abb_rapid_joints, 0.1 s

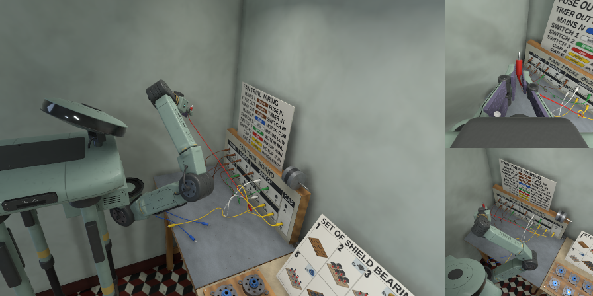R joints 47 119 -20 106 -73 96 -136, 532 169 472, 63 55 -56, 66 -75 0, 11. Torso joints 529. Base. Camera 185 -874 867, 40 79 -46, 90 -42 7
MoveAbsJ [47.3,119.0,-20.3,106.3,-73.0,95.8,-135.9], vmax, fine, tool0;
g_MoveTo 10.8;
Set_torso [528.6];
Set_base [0.0,0.0,0.0];

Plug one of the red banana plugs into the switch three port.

MoveAbsJ [46.9,119.2,-20.3,106.2,-73.6,95.0,-136.0], vmax, fine, tool0;
g_MoveTo 0.0;
